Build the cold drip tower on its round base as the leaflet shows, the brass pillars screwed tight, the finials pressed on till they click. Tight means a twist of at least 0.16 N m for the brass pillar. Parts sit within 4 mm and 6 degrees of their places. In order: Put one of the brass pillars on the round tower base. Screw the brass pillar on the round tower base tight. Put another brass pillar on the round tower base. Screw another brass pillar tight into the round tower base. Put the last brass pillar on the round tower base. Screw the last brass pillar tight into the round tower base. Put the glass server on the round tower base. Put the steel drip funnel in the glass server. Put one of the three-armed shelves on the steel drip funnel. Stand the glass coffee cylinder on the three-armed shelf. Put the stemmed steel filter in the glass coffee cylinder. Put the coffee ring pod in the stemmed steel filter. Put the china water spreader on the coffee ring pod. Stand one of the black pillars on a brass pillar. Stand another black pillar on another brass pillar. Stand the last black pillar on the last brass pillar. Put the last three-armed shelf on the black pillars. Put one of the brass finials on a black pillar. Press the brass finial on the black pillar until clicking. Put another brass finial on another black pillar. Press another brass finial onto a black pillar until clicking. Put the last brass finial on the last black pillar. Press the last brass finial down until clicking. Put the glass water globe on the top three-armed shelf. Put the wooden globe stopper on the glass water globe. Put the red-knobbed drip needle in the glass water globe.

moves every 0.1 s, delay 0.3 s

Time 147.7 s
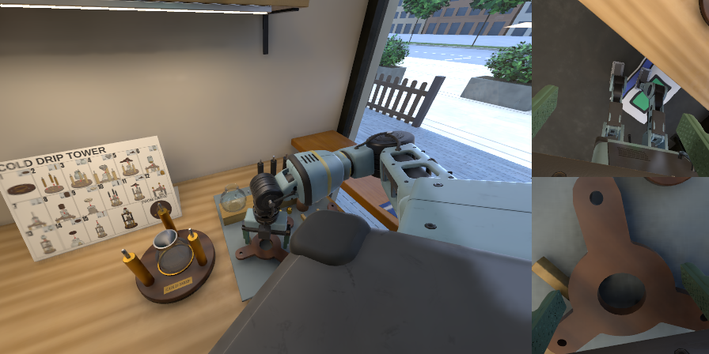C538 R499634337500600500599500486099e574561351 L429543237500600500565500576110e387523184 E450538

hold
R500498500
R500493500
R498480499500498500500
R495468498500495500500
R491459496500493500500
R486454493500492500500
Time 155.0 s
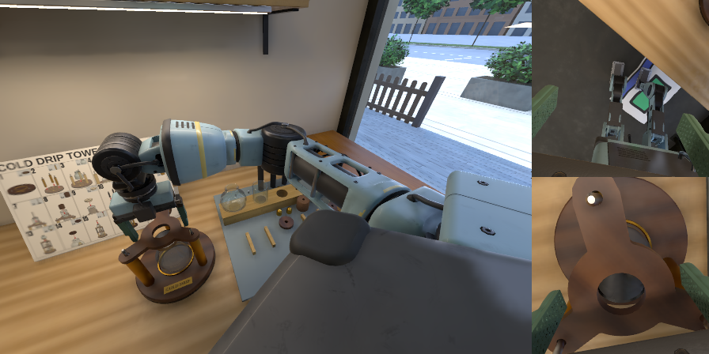C538 R433603327500600500592500539105e508554346 L429543237500600500565500576110e387523184 E450538

R522469515500506500500
R530475521500507499468
R537482526500508499500
R540489529500509500500
R542496531500509500500e545497512
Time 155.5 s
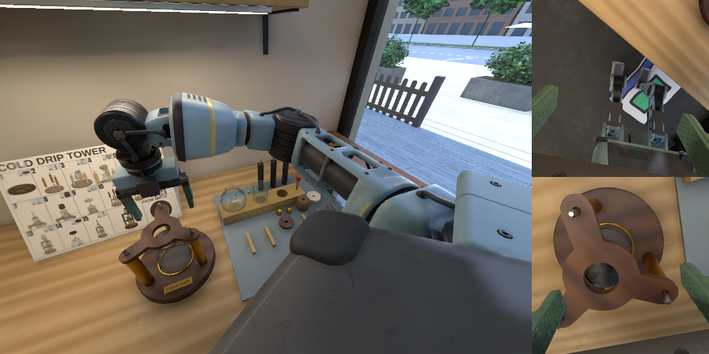C538 R441588332499600500595501532105e514548349 L429543237500600500565500576110e387523184 E450538

R542501532500508500500
R542506532500508500500
R541510532500509499500
R540513532500509499500
R539517531500509500500
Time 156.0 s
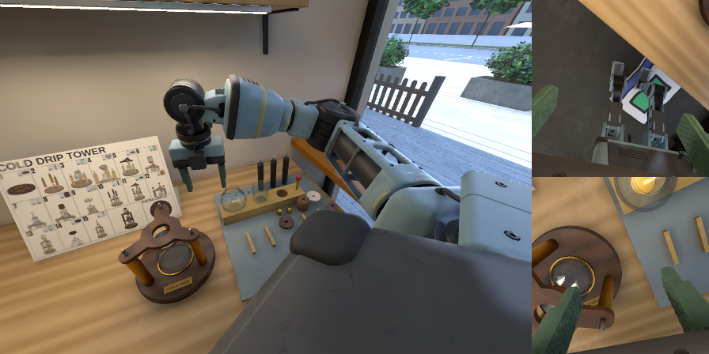C538 R463584349499600500599501517073e537545355 L429543237500600500565500576110e387523184 E450538

R537520531500509500500
R534523531500508499500
R528527530500508500500
R522530527500507500500
R515525520500504500500
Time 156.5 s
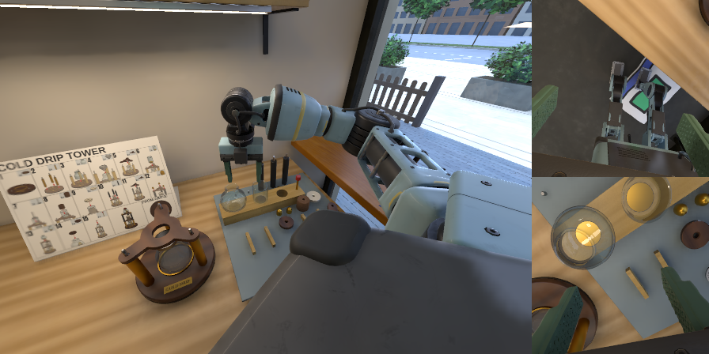C538 R485593366500600500600500500073e559550355 L429543237500600500565500576110e387523184 E450538

R508518513
R503510507501501500500
hold
hold
hold
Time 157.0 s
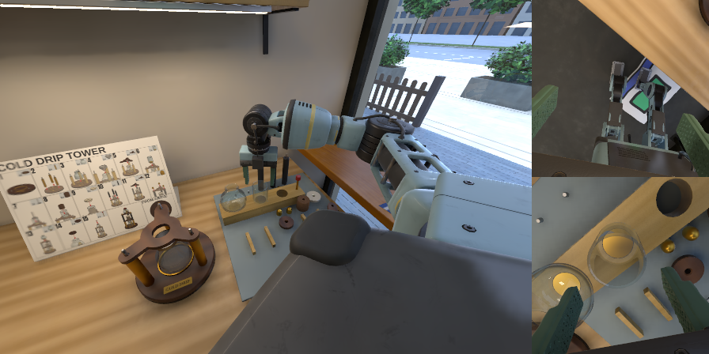C538 R494606377500600500600500492073e568553353 L429543237500600500565500576110e387523184 E450538

hold
R500505505
R500512509e496500501
R500519508
R500521504
R500518501
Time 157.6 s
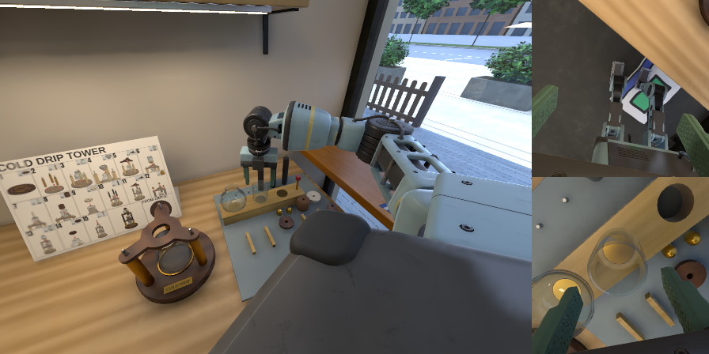C538 R494608379500600501600500491073e568554354 L429543237500600500565500576110e387523184 E450538

R500513501
R500508500500500500500
R501504500
R500501500
hold
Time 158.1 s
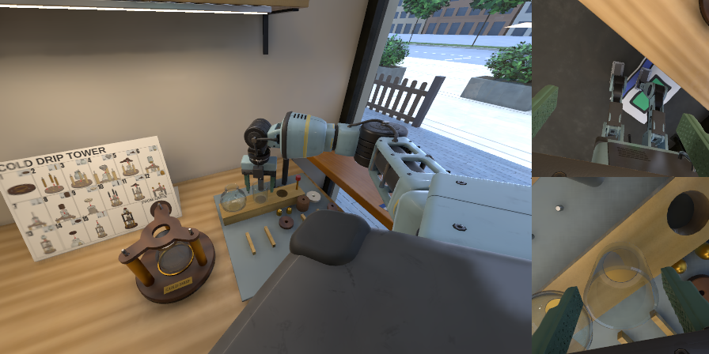C538 R494617381500600501600500491073e567556354 L429543237500600500565500576110e387523184 E450538

R500500500500500500475
hold
hold
hold
hold
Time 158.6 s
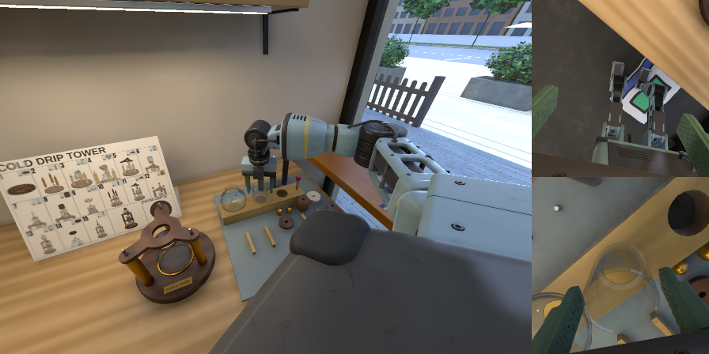C538 R494618381500600501600500491062e567556354 L429543237500600500565500576110e387523184 E450538

hold
R500493500
R500485500
R500478500
R500474499500499500500
R497464497500496500500
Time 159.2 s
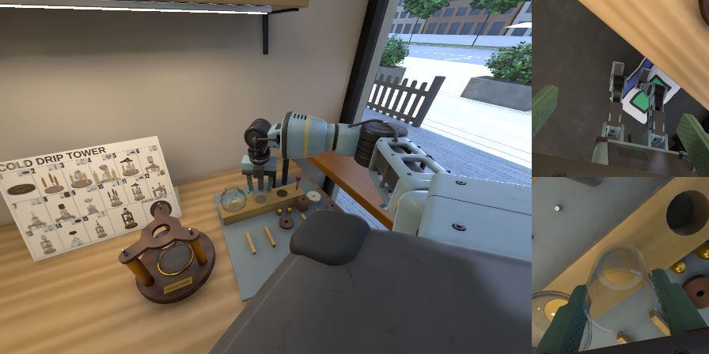C538 R494616381500600500600500491057e567556353 L429543237500600500565500576110e387523184 E450538

R494456493499492500500
R487455486499489500500
R480460479500488499500e484486503
R473468473500487499500
R467475468500486500500
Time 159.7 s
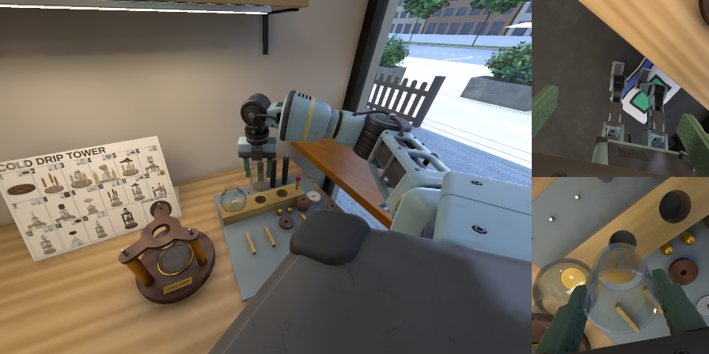C538 R492597378499600500600501499057e566552354 L429543237500600500565500576110e387523184 E450538

R464483466500486500500
R462487465500487500500
R461492465500487500500
R460495465500487501500
R460498466499487501500e460495495
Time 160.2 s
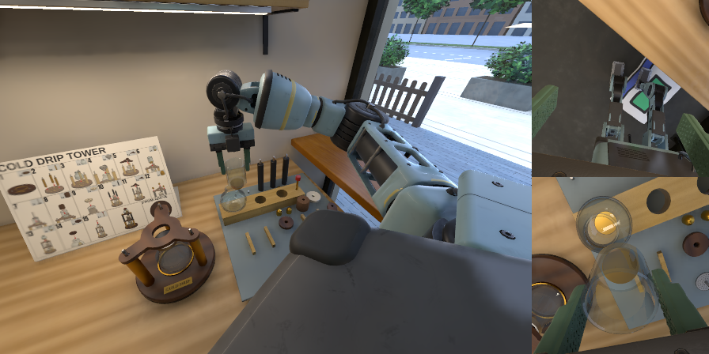C538 R475583362500600500597500525057e552546356 L429543237500600500565500576110e387523184 E450538

R460500465499487500500e461489493
R460502465500487500500e460486490
R461504466500487501500
R462505467500487501500
R466509470500489500500
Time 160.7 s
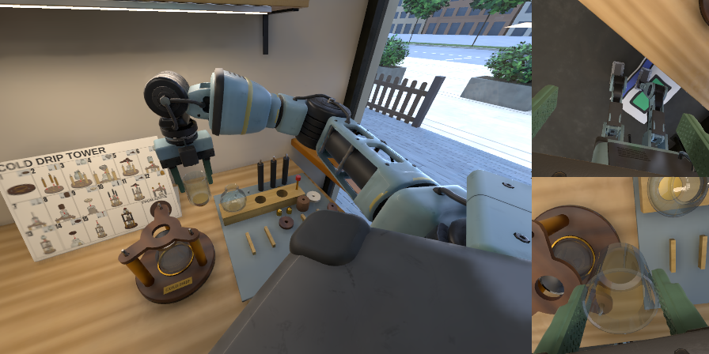C538 R453581342501600499588500548057e530543354 L429543237500600499565500576110e387523184 E450538

R473507477500494500500
R482506484
R492503492500499501500
hold
hold
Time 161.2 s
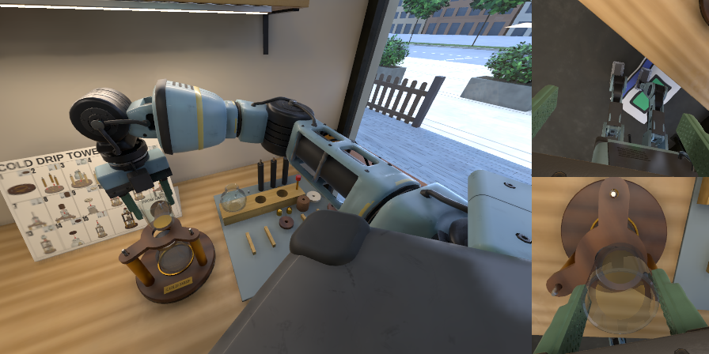C538 R435584327500600500578500563057e510542347 L429543237500600500565500576110e388523184 E450538

hold
hold
R499502500
R500504500
R500504500
R500503501
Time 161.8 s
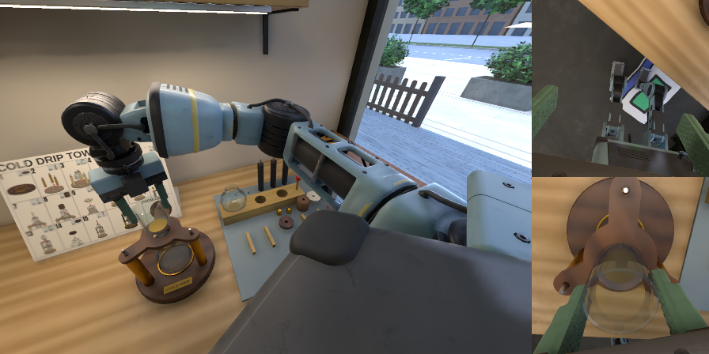C538 R434585326500600500577501564057e508542346 L429543237500600500565500576110e387523184 E450538

R500504500
R500505500
R500505500
R500504500
R500505500
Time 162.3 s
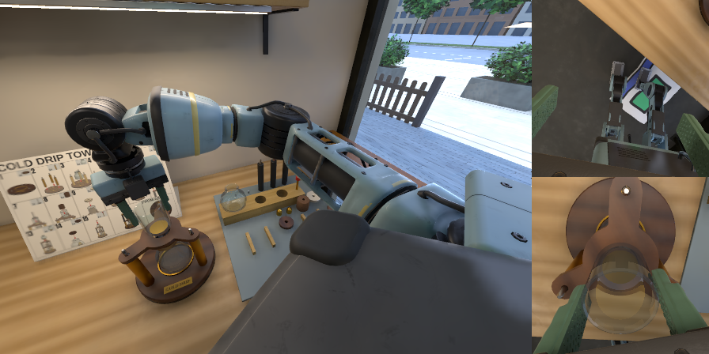C538 R434587326500600500577501564057e508544346 L429543237500600500565500576110e387523184 E450538

R500505500
R500504500
R500503500
hold
hold
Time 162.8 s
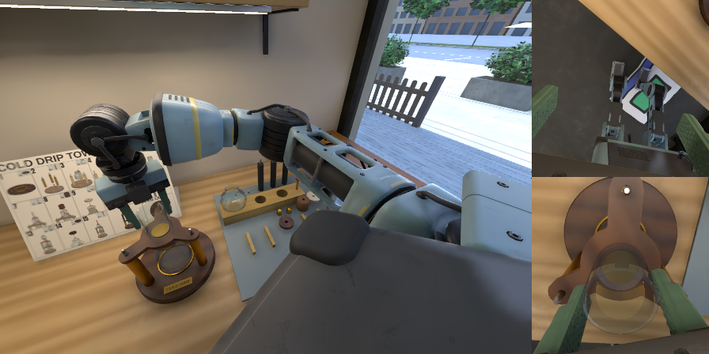C538 R434590326500600500577501564057e508545346 L429543237500600500565500576110e387523184 E450538

R500501500500500500514
hold
hold
hold
hold
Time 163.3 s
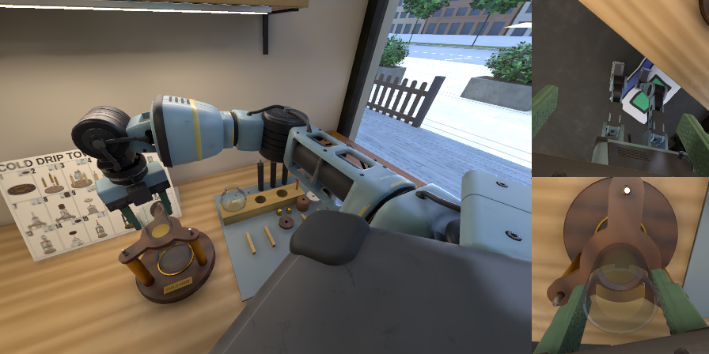C538 R434591326499600500577500564058e508545346 L429543237500600500565500576110e387523184 E450538

hold
R500496500 L500497500
R500487500e501492497 L501488499501500501500e502492500
R500476500501500501500e502483494 L502479498e505482498
R500470500e503477492 L502473499501500501500e507475495
R501473499e503479491 L501474499e508476496
R500477499500500500500e503479490 L500477500e508478495
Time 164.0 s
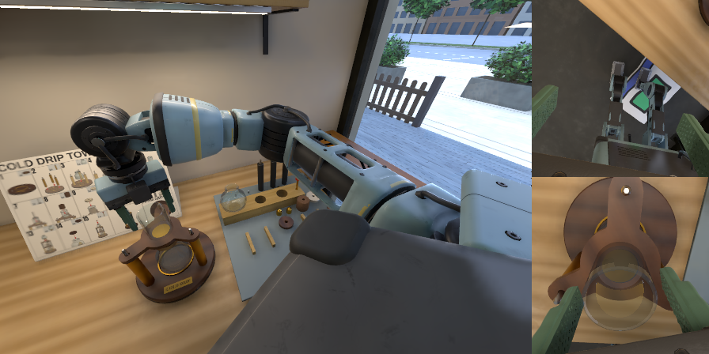C538 R433590326500600500577500564071e508546346 L429542238500600500565500576110e387523185 E450538

R500484500e503480489 L499483501e508481494
R500494500499500499500e503485487 L498491502499500499500e508486493
R499503500e501495490 L497500502e505495495
R499506500499500499500 L498504502499500499500
hold
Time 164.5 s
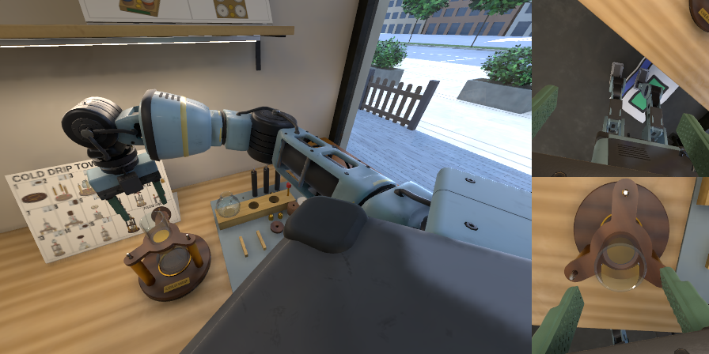C538 R426589333498600501577501564071e502547347 L422542243499600501565500576110e384524188 E450538

R500497501 L500497500
hold
R503499500
R512500501500501500500
R524502502500502500460
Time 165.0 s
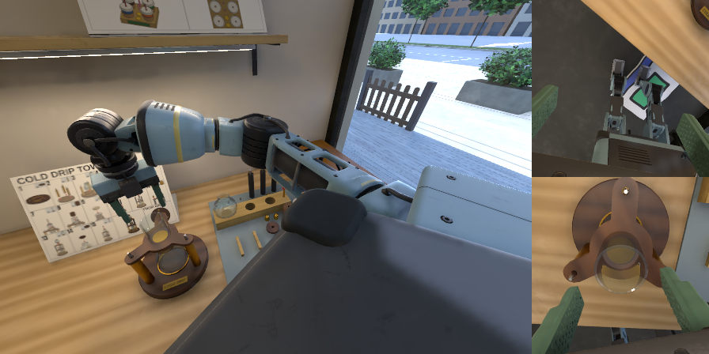C538 R423595335500600499577500564071e499550347 L418547247500600499565500576110e382527190 E450538

R537504503500503500460
R547505503500504500464
R551508503500505500500
R552512504500505500500
R551517505500505500500
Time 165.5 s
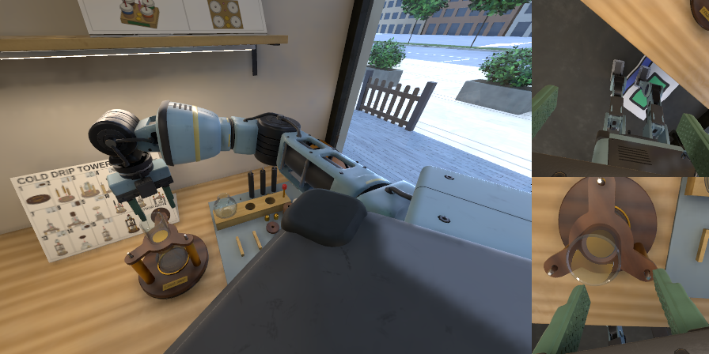C538 R433596336500600500579500562052e508552352 L418546247500600500565500576110e382527190 E450538

R549519505500505500500
R549521505500505499500
R549521505500505499500
R548522505499505500500
R547523505500505500500
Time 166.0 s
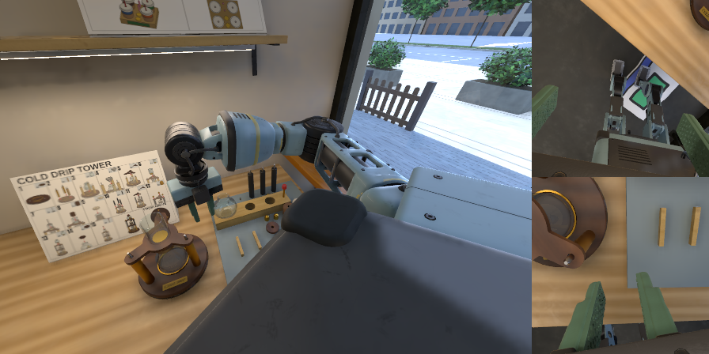C538 R460603338499600500584501554030e535556359 L418546247500600500565500576110e382527190 E450538

R547525504500505500500
R546525504500505500500
R546525504500505499500
R546525503500505499500
R545523502500505500500
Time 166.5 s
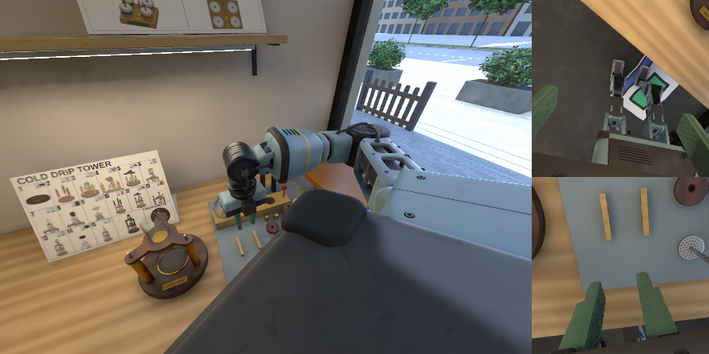C538 R487616341499600500589501545030e563559357 L418546247500600500565500576110e382527190 E450538

R542521502500504500500
R533516501500503500500
R522510500
R511504500
hold
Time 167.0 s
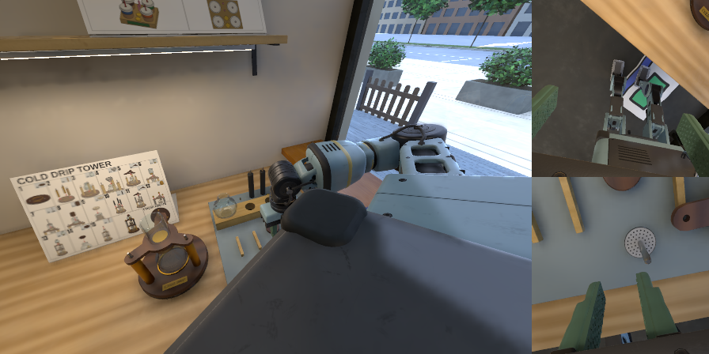C538 R512629342499600500593501537030e587555347 L418546247500600500565500576110e382527190 E450538

hold
hold
R498505505
R497511509
R497516509499500500500
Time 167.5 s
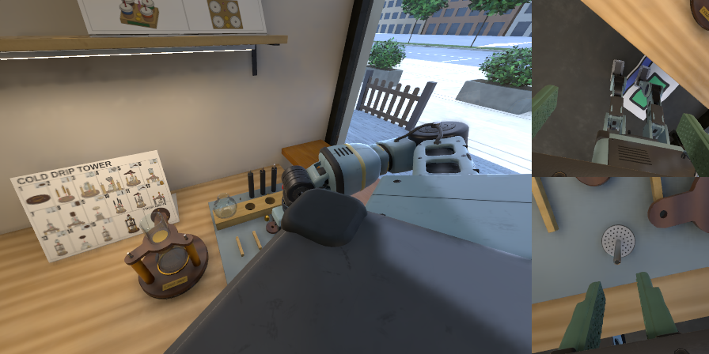C538 R518632342499600500593501536030e592553344 L418546247500600500565500576110e382527190 E450538

R497518506
R499516503
R500512501
R500507500
R500503500
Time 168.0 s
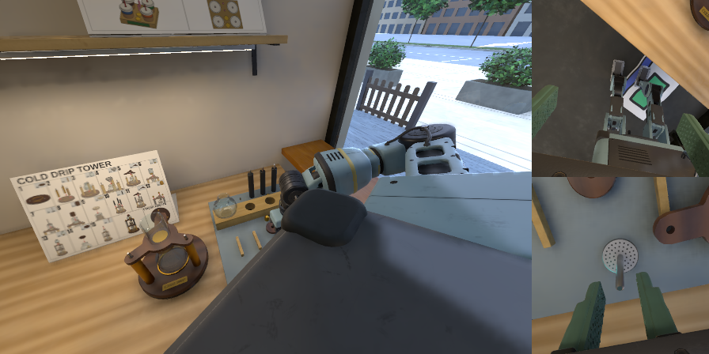C538 R517639346499600499593501536030e589555346 L418546247500600500565500576110e382527190 E450538

hold
hold
R500500500500500500470
hold
hold
hold
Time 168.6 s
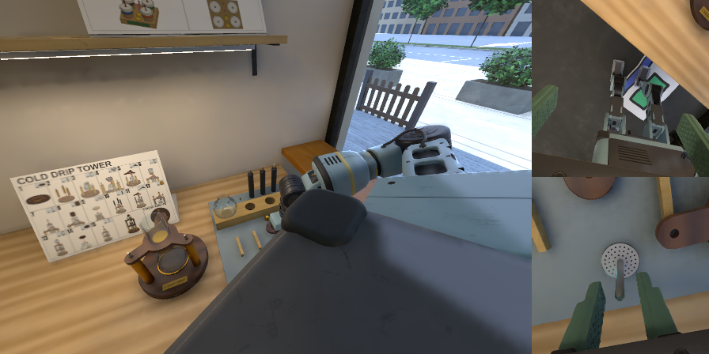C538 R517642346499600500593501536030e588556346 L418546247500600500565500576110e382527190 E450538

hold
hold
R500498500
R499494500
R496481500500499499500
R491468499500498499500
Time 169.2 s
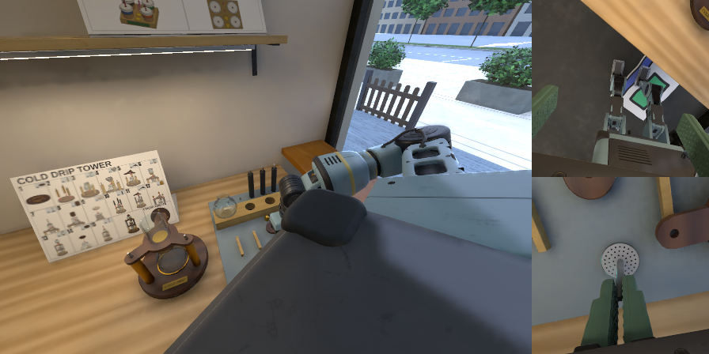C538 R517642346499600500593501536006e588556346 L418546247500600500565500576110e382527190 E450538

R482461498500497500500
R474458498500496500500
R468459497500496500500e474502514
R464461497500496500500e466500517
R460463497500495500500e460499518
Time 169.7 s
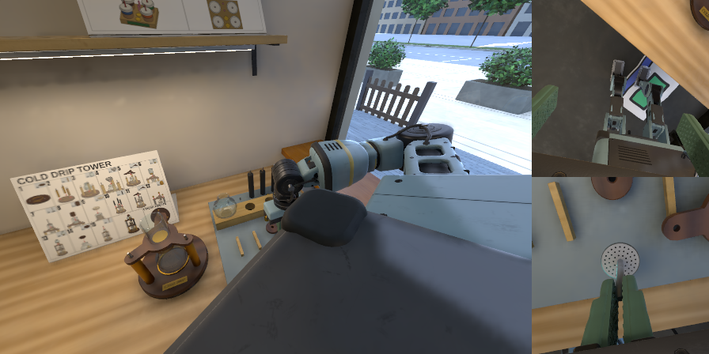C538 R511627346500600500592500539006e587555347 L418546247500600500565500576110e382527190 E450538

R459466496500495499500
R458468495500495500500
R457470495500496500500
R455471495500496500500
R454472494500495500500
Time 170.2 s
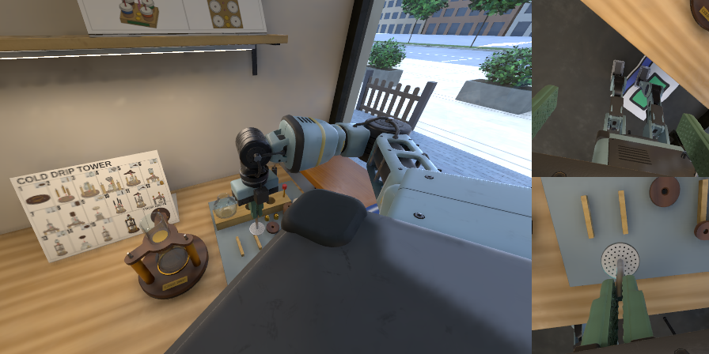C538 R490606343500600500588500547006e569555356 L418546247500600500565500576110e382527190 E450538

R453474494501495501500
R453475494501496501500
R452478494500496500500e451485494
R450481493500496500500e453477491
R448485493500495501500e453480487
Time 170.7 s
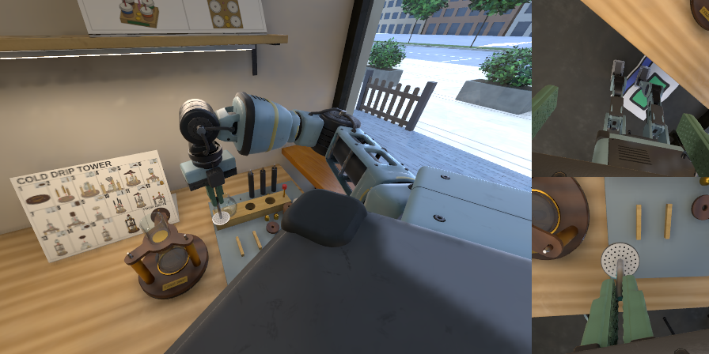C538 R465591340500600500584500555006e541552360 L418546247500600499565500576110e382527190 E450538

R448491493500495501500e453489484
R450497494500496501500
R454505495501497501500
R463507496501498501500
R475507497
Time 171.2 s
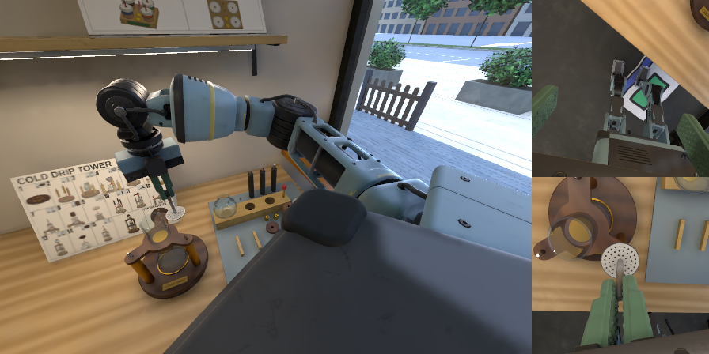C538 R437583337500600500579500562006e513543354 L418546247500600500565500576110e382527190 E450538

R489504499
hold
R500500500
hold
R500501500
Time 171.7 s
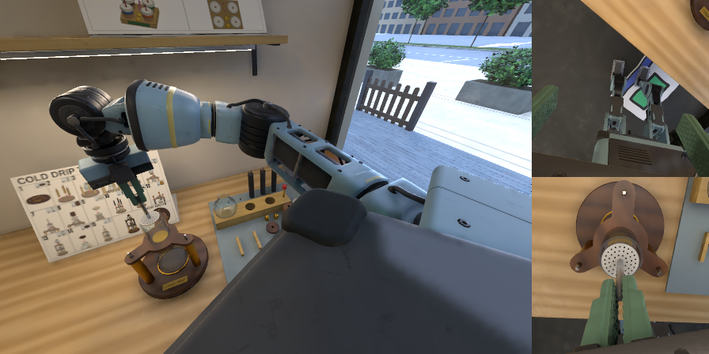C538 R422585335500600501577500563006e498543347 L418546247500600500565500576110e382527190 E450538

R500502500499500500500
R501504501
R501504501
R500504500
R500504500
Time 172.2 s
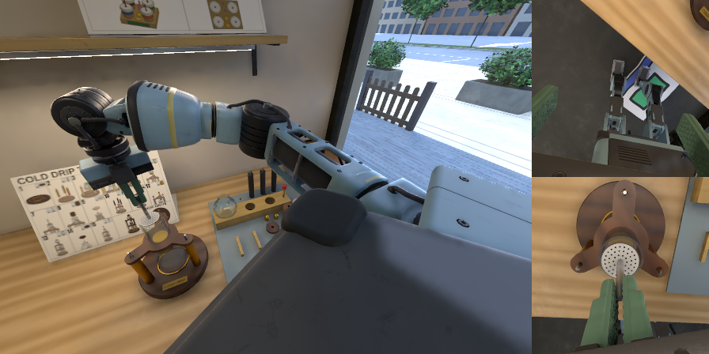C538 R422586335500600500577500563006e498543347 L418546247500600500565500576110e382527190 E450538

R500504500
R500504501
R500504500
R500505500
R500505500
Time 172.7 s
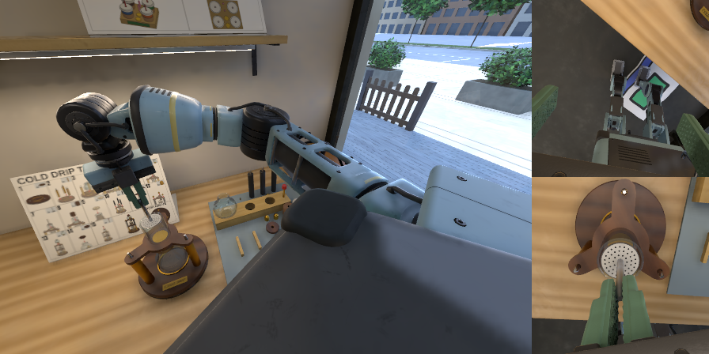C538 R422588335500600500577500563006e498545347 L418546247500600500565500576110e382527190 E450538

hold
hold
hold
R500509500
R501518500
R501523500
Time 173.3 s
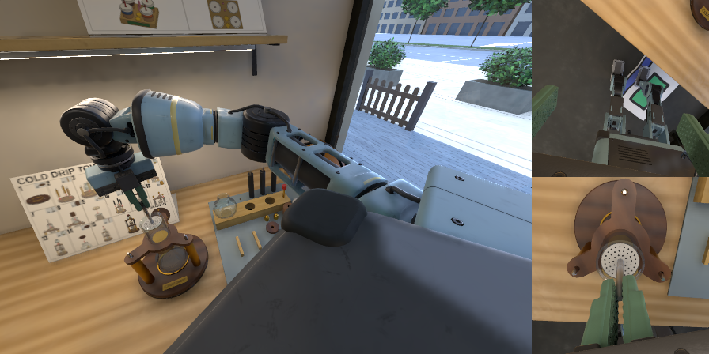C538 R422590335500600500577500563006e498546347 L418546247500600500565500576110e382527190 E450538

R500521500499500501500
R500517500
R500512500
R500509499
R500507499
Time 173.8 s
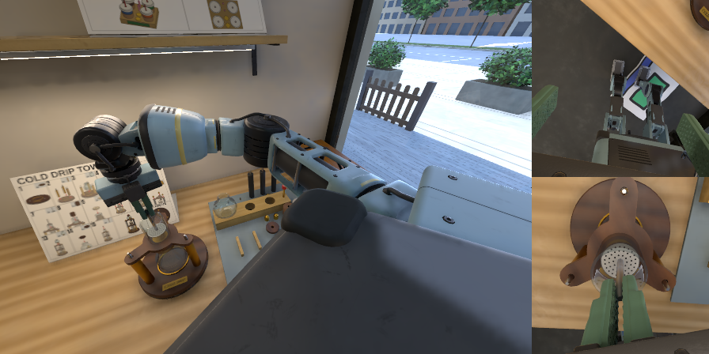C538 R423599335499600499577501563006e499550348 L418546247500600500565500576110e382527190 E450538

R500503500
hold
hold
R500501500500500500511
R501500499
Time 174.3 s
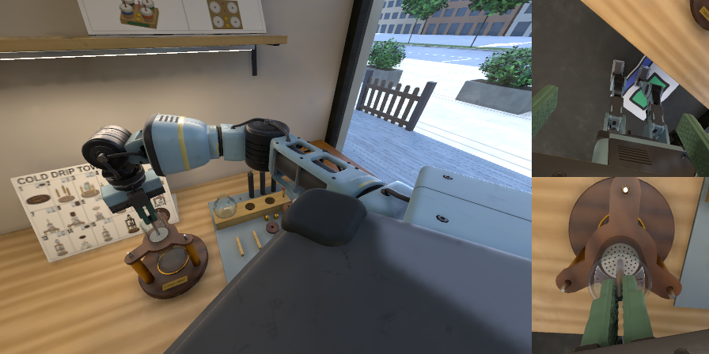C538 R423603335499600499577502563006e500553348 L418546247500600500565500576110e382527190 E450538

R503497497
R506492494
R509489490
R512488487
R520487485500501499500
